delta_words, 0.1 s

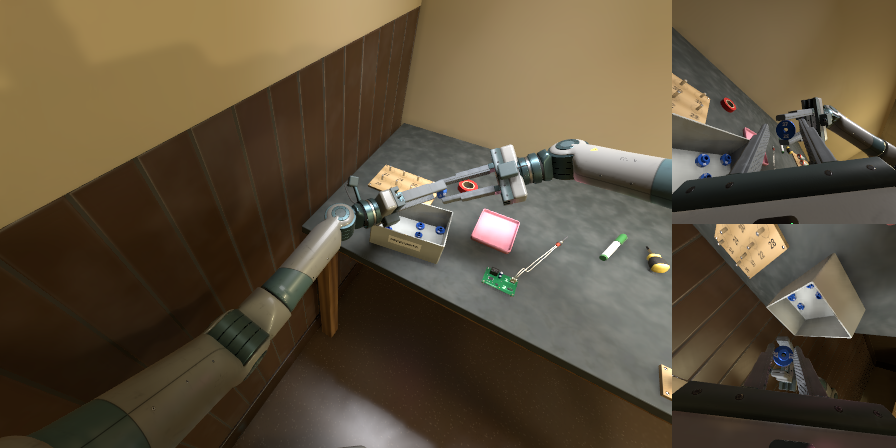R 276 510 582, -88 46 13, 10 45 -89, 36. L 246 508 581, 92 -4 38, 14 -89 -43, 55. Camera 1515, 0 74 68, 100 0 0

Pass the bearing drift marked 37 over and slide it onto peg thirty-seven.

R right 12 up 6 away 10 tipaway 3 ccw 2 tipright 5 close 10 L left 32 down 1 near 14 tipaway 0
